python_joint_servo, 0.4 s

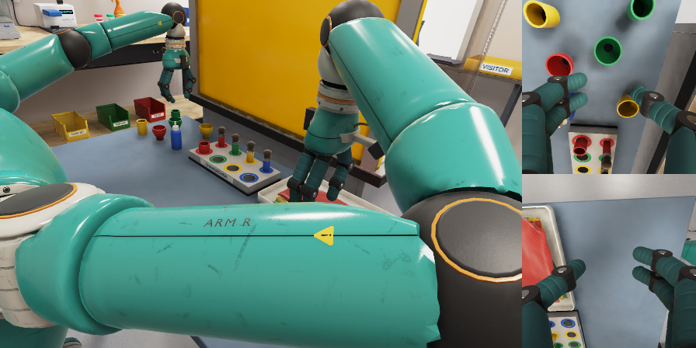R joints 120 96 -62 115 114 -105 -127, 423 -308 191, -1 0 -100, -100 2 1, 49, tips 0 -34 145, 12 33 147, -12 33 147. L joints 114 66 -62 50 -93 105 11, 647 391 130, 0 -1 -100, 100 0 0, 45, tips 0 31 145, 12 -31 147, -12 -31 146. Torso joints 346. Base. Camera 49 -512 470, 65 57 -50, 69 -72 7
right.servo_j([2.099, 1.680, -1.091, 2.014, 1.995, -1.826, -2.223])
right.gripper.move(0.049)
right.move_thumb(0.000, -0.034, 0.145)
right.move_index(0.012, 0.033, 0.147)
right.move_middle(-0.012, 0.033, 0.147)
left.servo_j([1.997, 1.150, -1.080, 0.879, -1.621, 1.827, 0.189])
left.gripper.move(0.045)
left.move_thumb(0.000, 0.031, 0.145)
left.move_index(0.012, -0.031, 0.147)
left.move_middle(-0.012, -0.031, 0.146)
torso.move(0.346)
base.move(0.000, 0.000, 0.000)

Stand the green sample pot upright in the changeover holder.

right.gripper.move(0.050)
right.move_middle(-0.012, 0.034, 0.147)
left.move_thumb(0.000, 0.032, 0.145)
left.move_index(0.012, -0.030, 0.147)
base.move(0.009, 0.052, 0.000)
